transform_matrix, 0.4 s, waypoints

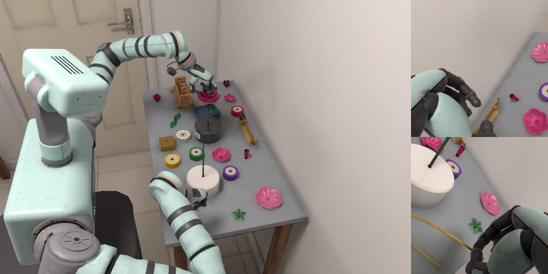R 387 -14 914, 1 0 -100, 95 32 1, 0, tips 14 34 91, 16 44 92, 6 38 53. L 480 314 1108, 0 0 -100, -97 25 0, 12, tips 15 -22 91, 15 -57 92, 5 -37 62. Base. Camera 265 -609 1754, 18 72 -67, 97 -23 1
right matrix: -0.323 0.946 0.012 0.387 0.946 0.323 -0.004 -0.014 -0.007 0.010 -1.000 0.914; gripper: 0.000; thumb: 0.014 0.034 0.091; index: 0.016 0.044 0.092; middle: 0.006 0.038 0.053
left matrix: -0.250 -0.968 -0.003 0.480 -0.968 0.250 -0.002 0.314 0.003 0.003 -1.000 1.108; gripper: 0.012; thumb: 0.015 -0.022 0.091; index: 0.015 -0.057 0.092; middle: 0.005 -0.037 0.062
base: 0.000 0.000 0.000

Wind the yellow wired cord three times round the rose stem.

right matrix: -0.261 0.965 -0.004 0.397 0.965 0.261 -0.002 -0.055 -0.001 -0.004 -1.000 0.846; thumb: 0.015 0.039 0.088; index: 0.016 0.039 0.089
left matrix: -0.261 -0.965 -0.005 0.480 -0.965 0.261 -0.002 0.313 0.003 0.004 -1.000 1.108; gripper: 0.013; thumb: 0.014 -0.022 0.090
base: 0.001 0.000 0.000
